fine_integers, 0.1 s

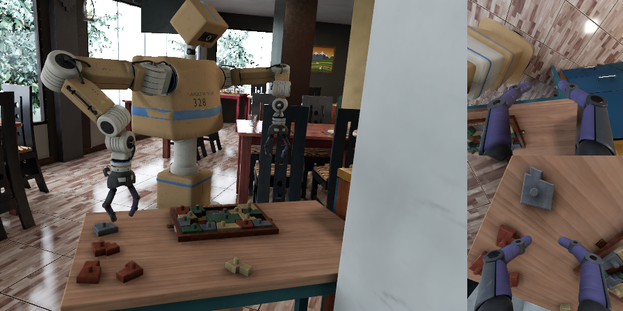R 69 -482 798, 1 0 -100, 26 97 0, 45, tips 0 -31 146, 0 30 147. L 330 270 879, 1 1 -100, 82 57 1, 45, tips 0 31 146, 0 -30 146. Base. Camera 797 -1315 1261, -38 89 -23, 91 41 5
6949,-48152,79793,4135,31076,31,4456,0,-3074,14572,0,3042,14667,33020,26972,87935,14496,27836,162,4483,0,3120,14568,0,-3023,14622,0,0,0

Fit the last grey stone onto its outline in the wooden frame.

1746,-48600,79758,3458,31168,45,4467,0,-3150,14602,0,3089,14668,33068,26984,87935,14488,27829,146,4521,0,3127,14565,0,-3062,14621,0,3,3
